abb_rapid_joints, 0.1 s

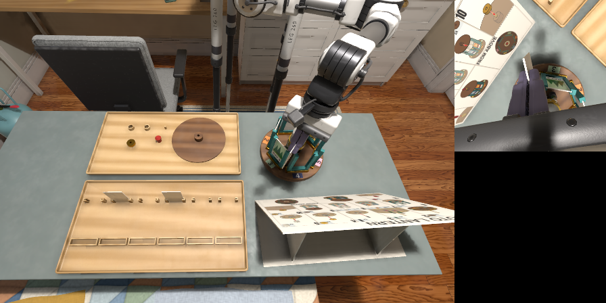R joints -86 93 79 112 84 85 -5, 682 212 1028, 23 -8 -97, -36 -93 0, 1. Torso joints 679. Base. Camera 1018 111 1509, -50 -11 -86, -25 97 2
MoveAbsJ [-86.3,93.1,79.2,111.7,84.5,85.0,-5.0], vmax, fine, tool0;
g_MoveTo 1.2;
Set_torso [679.5];
Set_base [0.0,0.0,0.0];

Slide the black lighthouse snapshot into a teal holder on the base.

MoveAbsJ [-88.8,91.7,77.2,109.2,80.3,88.1,15.9], vmax, fine, tool0;
g_MoveTo 0.2;
